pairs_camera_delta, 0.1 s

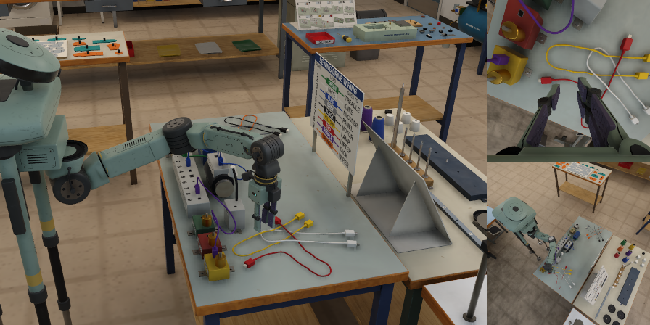R 56 173 1629, -3 84 53, 73 -35 59, 31. Base. Camera 1060, 1 -87 -49

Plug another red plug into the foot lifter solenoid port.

position x=+19 y=-8 z=+48 rotation rx=+0.4 ry=-7.2 rz=-4.5 | base forward=+0 left=+0 turn_left=+0.0
